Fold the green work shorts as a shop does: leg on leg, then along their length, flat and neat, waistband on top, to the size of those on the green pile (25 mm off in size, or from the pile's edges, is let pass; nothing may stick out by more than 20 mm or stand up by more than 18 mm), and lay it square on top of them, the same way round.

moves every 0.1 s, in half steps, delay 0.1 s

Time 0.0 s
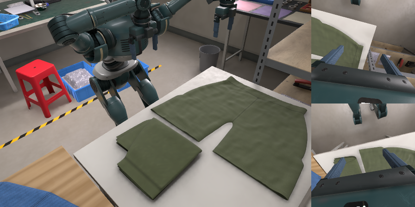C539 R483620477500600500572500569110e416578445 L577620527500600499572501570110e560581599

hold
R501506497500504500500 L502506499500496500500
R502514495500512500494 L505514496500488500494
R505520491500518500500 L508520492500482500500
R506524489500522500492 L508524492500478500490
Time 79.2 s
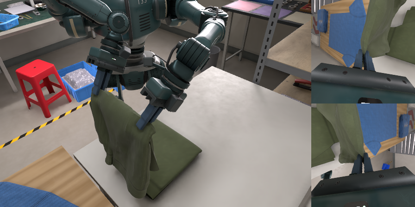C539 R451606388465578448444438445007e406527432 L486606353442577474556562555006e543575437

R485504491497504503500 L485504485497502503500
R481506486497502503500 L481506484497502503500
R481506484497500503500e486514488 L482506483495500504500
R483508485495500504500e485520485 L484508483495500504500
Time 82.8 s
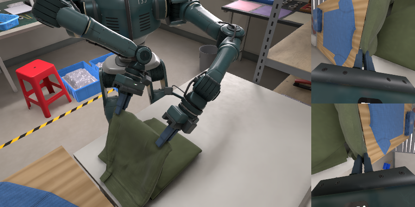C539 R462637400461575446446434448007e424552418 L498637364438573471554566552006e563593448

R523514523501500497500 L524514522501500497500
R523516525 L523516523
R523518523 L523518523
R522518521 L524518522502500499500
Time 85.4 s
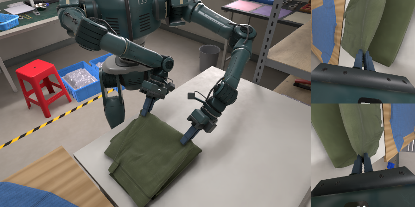C539 R482658419463576447445436447007e446575422 L518658383439575473555564553006e579601465

R512522512 L514522512
R511520511 L512520512
R511520511e515524509 L512520512
R512520512e509530507 L512520512
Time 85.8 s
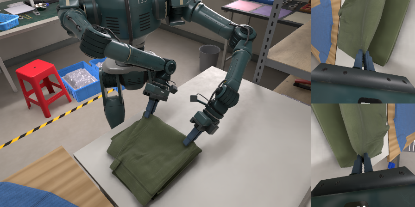C539 R485663422463576447445436447007e448581423 L520663385439575473555564553006e581602468

R512520512e504532505 L513518510
R511516511e504526505 L511516511
R511516511e508522508 L511518511
R511516511e508518508 L511516511
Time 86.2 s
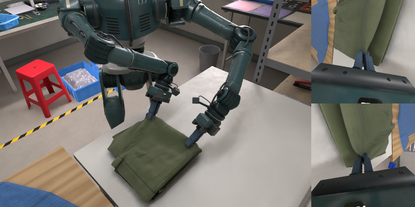C539 R487667424462576447445436447007e450587424 L523667388439575473555564553006e582604470

R510514509e505520507 L510514509
R508514510e505522507 L510514509
R510514509e503526507 L510514509
R508512510e500526506 L510512509
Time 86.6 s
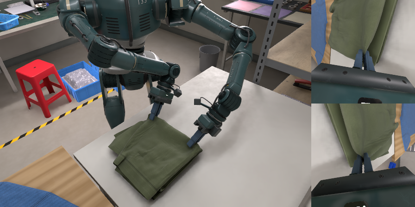C539 R489670426462576447445436447007e451591426 L524670389439574473555565553007e582605472

R505506507
hold
L501502502
hold
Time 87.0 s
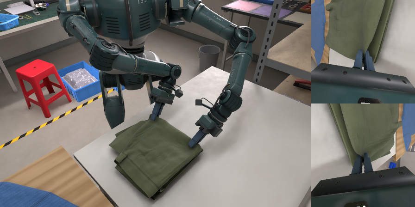C539 R490671427462576447445435447007e452595426 L526671390439574472555565553007e582606473

hold
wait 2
R503498501499500498500 L503498503502500499500
R506496504 L504496505
R507496506 L505496507
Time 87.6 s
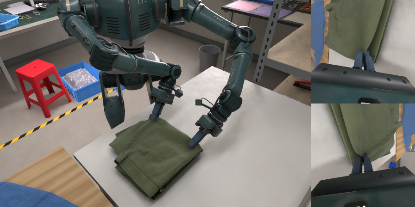C539 R490671427463576447445436447007e452594426 L526671391439575473555564553007e583606473

R507498506 L507498506
R507500506 L509500505
R507500506 L507500506
hold
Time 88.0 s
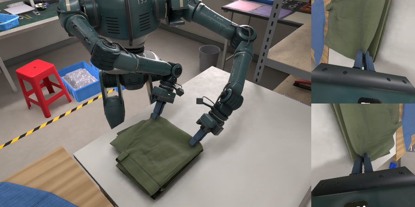C539 R492671428463576446445436447007e453594427 L527671392439575473555564553007e583605474

hold
hold
R499500498502500499507 L498500496502502499507
R497498497503502501519 L496498495500502500519
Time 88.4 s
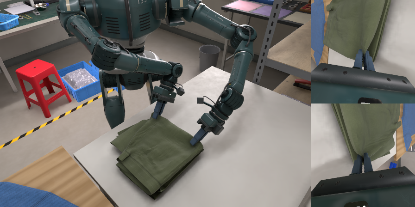C539 R492671429463576446445436447007e453595428 L527671392439575473555564553007e584605474

R493496494 L492494492
R492492492500500500518 L492492492500500500517
R492490492 L493490494
R496490495500500500505 L496490495500500500506
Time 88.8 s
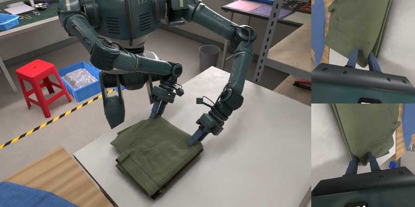C539 R491670428462576448445436446035e452594426 L526670391439575473555564553034e583605473

R502492499 L500492500501500497500
R507494506503500497500 L507494506503500497500
R511492511504500494500 L512492512505500496500
R514490514506500493500 L515490515506500493500
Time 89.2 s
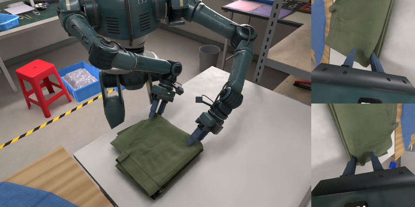C539 R491668428463577448444437446040e451593426 L526668391440576474556563554040e583604473

R518488517508500492500 L518486517507500491500
R518484518510500492500 L519484516509500490500
R518478518511500489500 L520478518511500489500
R518474518512500486500 L518474518512500488500
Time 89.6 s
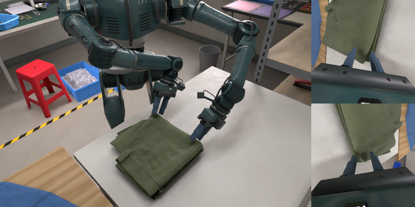C539 R495665431468582453441443443040e451591425 L530665395445581478560556557040e585600474

R517466515514500486500 L515466515514500488500
R514460512514500486500 L514462512514500486500
R509454507514502486500 L509454507514500486500
R504452505512502486500 L504452505514500486500
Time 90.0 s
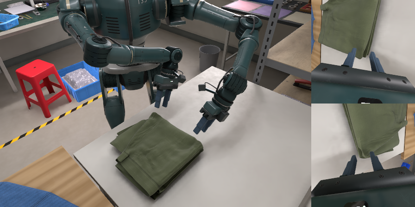C539 R498658434477589461436455438040e447588422 L533658398453587486565545562040e587594473

R500454500511500489500 L497452499512502488500
R498458496510500492500 L497458497509502490500
R497474497507500495500 L498474496506500493500
hold
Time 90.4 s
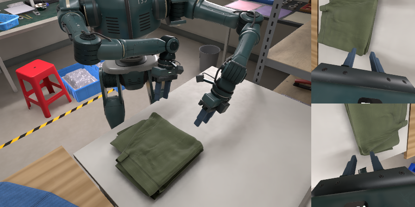C539 R499648435484594468432467435040e441584419 L534648398461592494568533565040e585588470

L500500500
hold
R499500498500500500503
R493500494500496496500
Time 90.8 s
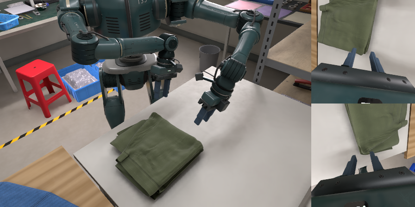C539 R498647435485594469432468435040e440583418 L533647398462592495569532565040e585588469

R485498491500494494503
R479498487499492492500
R479498485501492491500
R478498483500492489500
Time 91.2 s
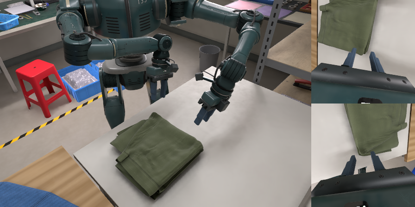C539 R495647432491594468433471431044e435583416 L533647398462592495569532565040e585588469

R475496482500490489505
R473496483500488489500
R473496481499488487503
R470496480499488487500
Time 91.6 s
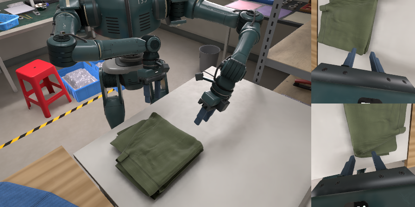C539 R490646429502595468437476426052e424582413 L533647398462592495569532565040e585588469

R469498478501488487504
R469498478500488485500
R467498477498488486503
R467498477498486486500
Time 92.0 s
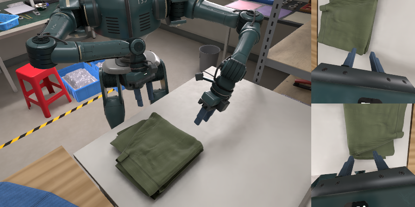C539 R483645424515594468442482421059e409582411 L533647398462592495569532565040e585588469

R467498477500486485504
R466500475499486483500
R465500473499486483504
R465500473499484483500
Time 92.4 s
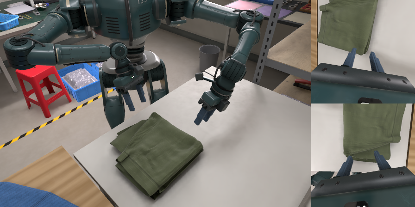C539 R476645418529591470449488415067e391583413 L534647398462592495569532565040e585588469

R465502473499484483504
R464504471499486483500
R464504471499486483504
R465506473499484483500
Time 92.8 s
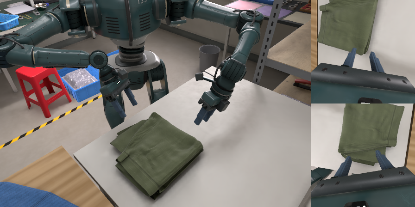C539 R468646412543586473457494410075e372584420 L533647398462592495569532565040e585588469

R464508471501484482504
R464508470499484483500
R465508469499484483504e452490537
R466510471499484483500 Le499496498
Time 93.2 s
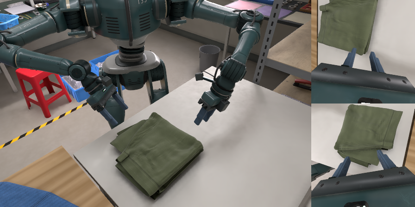C539 R460648406557580480468498405083e358585430 L533647398462592495569532565040e585588469

R465510469499484481504
R465514469499486483500
R465516469498486484503
R467514468498484484500
